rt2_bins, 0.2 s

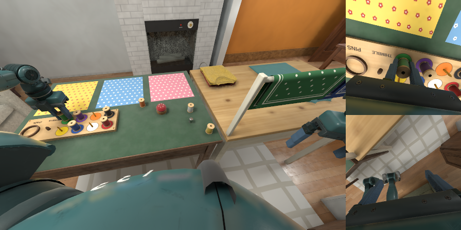R 369 -326 917, 0 0 -100, 0 -100 0, 110. L 336 588 821, 0 0 -100, 42 -91 0, 29. Base. Head 15 48. Camera 105 20 1241, 65 17 -74, 26 -97 0

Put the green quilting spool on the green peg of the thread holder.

0 128 128 128 128 128 128 0 128 128 124 128 128 128 202 128 128 128 128 128
